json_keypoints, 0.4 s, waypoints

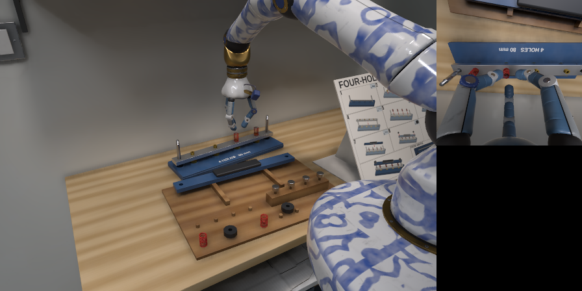R 663 1 111, 1 1 -100, 44 90 1, 26, tips 0 -21 147, 18 11 147, -19 10 147. Base. Camera -121 462 488, 80 -40 -44, -46 -89 -4
{"arm": {"points": [661.6, 0.4, 230.8, 652.9, -19.7, 110.6, 673.1, 21.9, 111.1], "thumb": [0.0, -20.9, 146.8], "index": [18.4, 10.6, 146.6], "middle": [-18.5, 10.3, 146.9]}, "base": [0.0, 0.0, 0.000]}

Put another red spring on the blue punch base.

{"arm": {"points": [517.8, 58.2, 247.5, 508.9, 37.2, 127.4, 528.7, 78.9, 127.5], "thumb": [0.0, -21.0, 146.8], "index": [18.0, 11.0, 146.6], "middle": [-18.9, 10.8, 146.6]}, "base": [-0.1, 0.2, 0.000]}
